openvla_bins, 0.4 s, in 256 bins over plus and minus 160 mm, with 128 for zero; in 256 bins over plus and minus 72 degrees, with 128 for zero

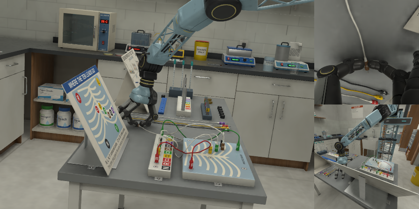R -81 91 1674, -20 96 19, -89 -10 -44, 6, tips 0 -17 157, 30 119 162, 0 12 160, -30 121 160. Camera 1298, 9 -97 -24

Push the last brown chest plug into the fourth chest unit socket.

129 111 124 128 128 128 0 128 128 128 128 128 128 128 127 128 128 129 127
